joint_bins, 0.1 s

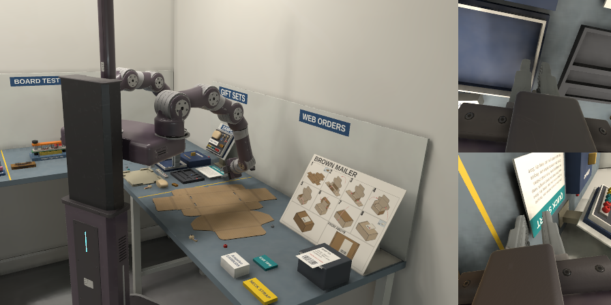R joints 16 83 22 56 -88 -57 -68, 564 -142 33, 43 74 -51, 26 45 86, 22. L joints -7 73 13 65 0 30 -23, 535 129 33, -1 0 -100, -50 -87 0, 14. Torso joints 828. Base. Camera -1155 -1071 742, 85 45 -29, 48 -88 4

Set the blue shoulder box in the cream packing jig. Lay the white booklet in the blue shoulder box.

126 130 127 126 129 129 130 58 128 129 128 127 128 128 128 37 128 128 128 128
